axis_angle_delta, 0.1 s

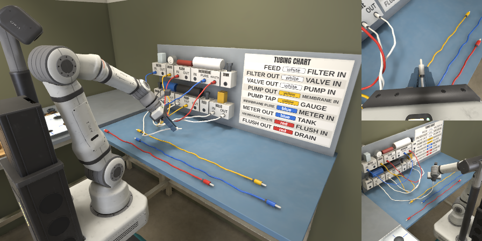R 388 -44 108, 40 -44 -80, -74 -67 -1, 13. Camera -255 -664 531, 68 61 -40, 66 -75 -2

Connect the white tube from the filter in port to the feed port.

position: 1.9 2.3 1.2; rotation: 0.01 -0.01 1.00 12.5; gripper: 0.0
